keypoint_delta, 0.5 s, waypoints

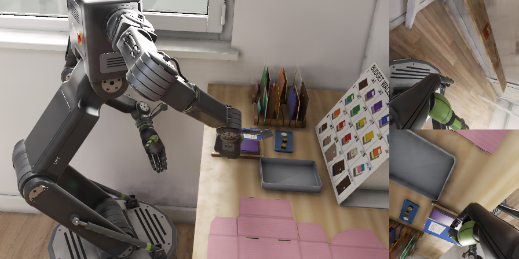R 158 758 1236, 23 23 95, -11 97 -21, 0, tips 16 40 124, 16 53 126, 7 45 63, -10 43 56, -22 41 51. L -113 1008 1490, 2 8 -100, -54 -84 -7, 96, tips 15 12 123, 21 -106 124, 4 -106 125, -13 -107 122, -28 -104 102. Base. Camera 1616, 2 51 86, 100 -3 0

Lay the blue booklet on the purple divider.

R500499536503502500503502499t502512495i502488495m500500500r500500499l501499501 L501500501500501499499501499 B501500500
